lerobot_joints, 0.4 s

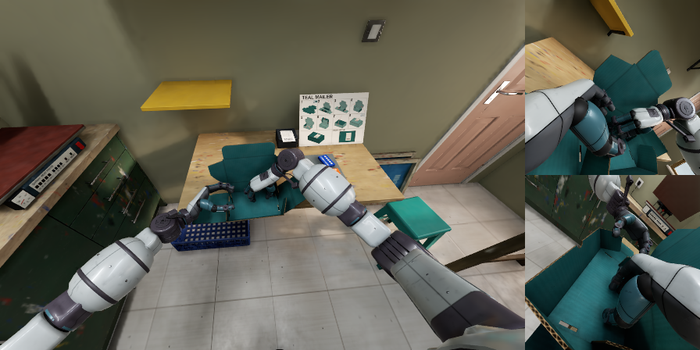R joints 51 27 -41 94 69 -76 -57, 649 -33 824, 9 2 -100, -6 100 2, 45, tips 21 26 153, 30 90 154, 6 92 154. L joints 24 46 -34 105 130 -15 -9, 607 98 893, 6 -98 -18, -100 -5 -4, 70, tips 23 -13 153, 30 -102 155, 5 -104 155. Torso joints 516. Base. Head -4 47. Camera 165 -6 1489, 68 -5 -73, -7 -100 0
{"right_j1.pos": 50.7, "right_j2.pos": 26.9, "right_j3.pos": -40.7, "right_j4.pos": 93.9, "right_j5.pos": 69.5, "right_j6.pos": -76.4, "right_j7.pos": -56.7, "right_grip.pos": 38, "right_thumb_x.pos": 21.0, "right_thumb_y.pos": 25.6, "right_thumb_z.pos": 152.8, "right_index_x.pos": 30.0, "right_index_y.pos": 89.9, "right_index_z.pos": 154.4, "right_middle_x.pos": 5.7, "right_middle_y.pos": 92.0, "right_middle_z.pos": 154.3, "left_j1.pos": 24.0, "left_j2.pos": 46.1, "left_j3.pos": -34.2, "left_j4.pos": 105.3, "left_j5.pos": 130.4, "left_j6.pos": -14.6, "left_j7.pos": -8.7, "left_grip.pos": 59, "left_thumb_x.pos": 22.7, "left_thumb_y.pos": -12.8, "left_thumb_z.pos": 153.3, "left_index_x.pos": 30.3, "left_index_y.pos": -102.5, "left_index_z.pos": 154.6, "left_middle_x.pos": 4.9, "left_middle_y.pos": -104.0, "left_middle_z.pos": 154.7, "t1.pos": 516.2, "forward.pos": 0.0, "left.pos": 0.0, "turn_left.pos": 0.0, "pan.pos": -4.2, "tilt.pos": 46.9}

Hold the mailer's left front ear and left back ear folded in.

{"right_j1.pos": 50.0, "right_j2.pos": 26.6, "right_j3.pos": -40.4, "right_j4.pos": 92.6, "right_j5.pos": 70.4, "right_j6.pos": -75.4, "right_j7.pos": -58.5, "right_grip.pos": 40, "right_thumb_x.pos": 21.1, "right_thumb_y.pos": 24.9, "right_thumb_z.pos": 153.2, "right_index_x.pos": 30.1, "right_index_y.pos": 91.9, "right_index_z.pos": 154.8, "right_middle_x.pos": 5.8, "right_middle_y.pos": 92.1, "right_middle_z.pos": 154.3, "left_j1.pos": 24.0, "left_j2.pos": 45.4, "left_j3.pos": -33.5, "left_j4.pos": 104.6, "left_j5.pos": 130.4, "left_j6.pos": -15.4, "left_j7.pos": -9.3, "left_grip.pos": 40, "left_thumb_x.pos": 20.9, "left_thumb_y.pos": -25.5, "left_thumb_z.pos": 153.4, "left_index_x.pos": 30.2, "left_index_y.pos": -90.6, "left_index_z.pos": 154.6, "left_middle_x.pos": 5.8, "left_middle_y.pos": -91.2, "left_middle_z.pos": 154.8, "t1.pos": 514.9, "forward.pos": 0.0, "left.pos": -0.1, "turn_left.pos": 0.0, "pan.pos": -4.3, "tilt.pos": 46.9}
